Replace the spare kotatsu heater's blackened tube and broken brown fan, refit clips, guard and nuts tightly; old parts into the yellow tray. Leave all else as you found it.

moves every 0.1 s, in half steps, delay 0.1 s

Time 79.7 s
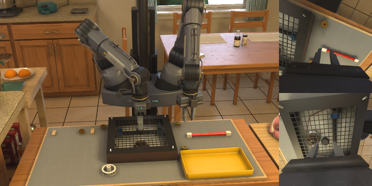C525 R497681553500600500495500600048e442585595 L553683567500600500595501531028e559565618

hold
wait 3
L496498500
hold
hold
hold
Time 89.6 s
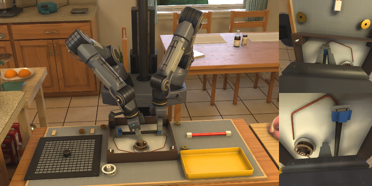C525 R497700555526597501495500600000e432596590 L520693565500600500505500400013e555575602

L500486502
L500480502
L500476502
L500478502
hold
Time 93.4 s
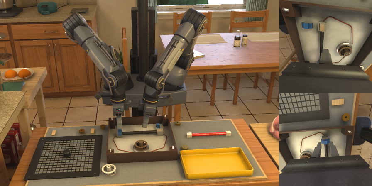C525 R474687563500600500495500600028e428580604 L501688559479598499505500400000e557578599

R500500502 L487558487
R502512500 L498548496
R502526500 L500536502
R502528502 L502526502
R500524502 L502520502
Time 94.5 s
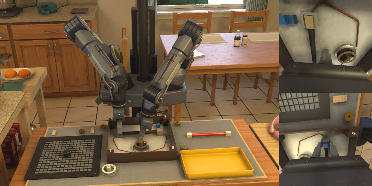C525 R474693563500600500495500600028e429583601 L497700554474597498505500400000e554588591

hold
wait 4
R500494502
R500490500
R500486500
R500482500
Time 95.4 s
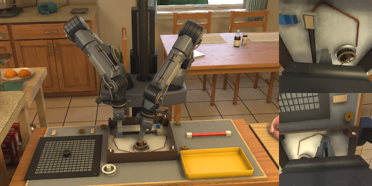C525 R474693563500600500495500600012e429583601 L497700554474597499505500400000e554588591

R500478502
R500488502
hold
hold
hold
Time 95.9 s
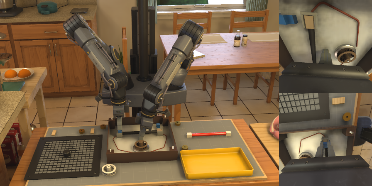C525 R474690563500600500495500600012e429582602 L497700554474597498505500400000e554588591

hold
hold
R500500498
hold
R500500500
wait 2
R500492502 L502510502
R500484506 L502494502
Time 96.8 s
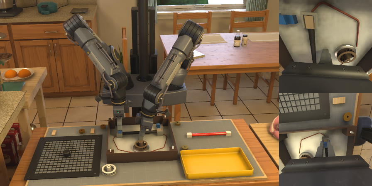C525 R474690563500600500495500600012e429582602 L497700554474597498505500400000e554588591

R500486526 L500472502
R499492548 L500450504500500500530
R498506558 L504454506
R498520556 L512470503
R500534538 L528484502
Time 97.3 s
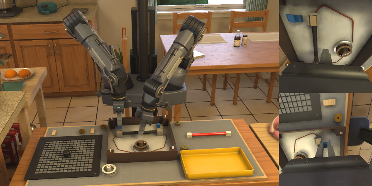C525 R473689572500600500495500600012e428578607 L498693555475597499505500400004e556584594

R501538520 L542490503e527488512
R501534510 L540494503e525490510
R500522504 L526498504e516496507
R500512502 L514498503e508500501
R500502500500500500511
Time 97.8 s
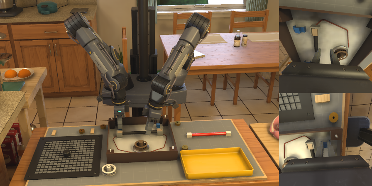C525 R473697576500600500495500600012e430580604 L505691555474597499505500400030e562581597

R500500502
hold
hold
hold
hold
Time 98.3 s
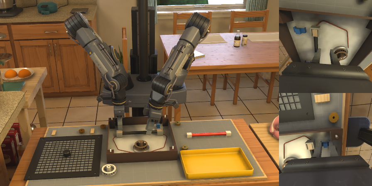C525 R473697576500600500495500600023e430580604 L506691555475597499505500400030e562581597

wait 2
R500486500 L496500504500500498500
R498468500498500500504 L493498508500500494500
R492450501 L485496515499500488500
R480444501500500500500 L479496521499500484500
R454448499 L474496526501500480500
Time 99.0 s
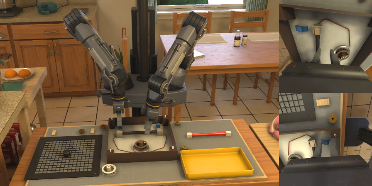C525 R472690576500600500495500600024e428577608 L504690557480598499505500400030e558580598

R426460499 L474496530502500476500
R404474498 L476496526501500478500
R392484497 L479496521501500482500
R402492496 L487500515501500488500
R422498497e468504528 L493502510500500494500
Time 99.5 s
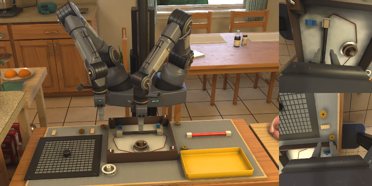C525 R450682575500600500495500600027e418572622 L497690563498600500505500400030e543578601

R450506499e477508512 L498504506500500498500
R470510500 L500506504
R488506501
hold
hold
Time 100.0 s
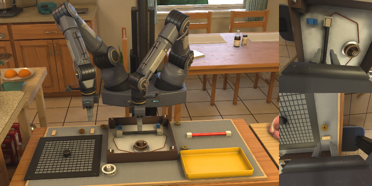C525 R440683574500600500495500600027e413573626 L497691564500600500505500400030e540578601

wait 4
R504498502
hold
hold
hold
L502508502
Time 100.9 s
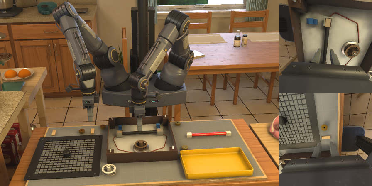C525 R440683574500600500495500600027e413572626 L497691564500600500505500400030e540578601

L502518502
L502528502
L500532500
L502528502
L502516500
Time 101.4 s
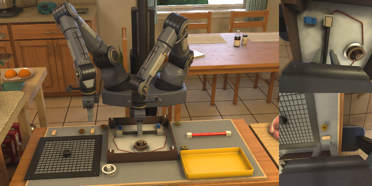C525 R440683574500600500495500600027e413572626 L497697564500600500505500400030e539581599

L502506502
hold
hold
L500500502500500500480
hold
hold
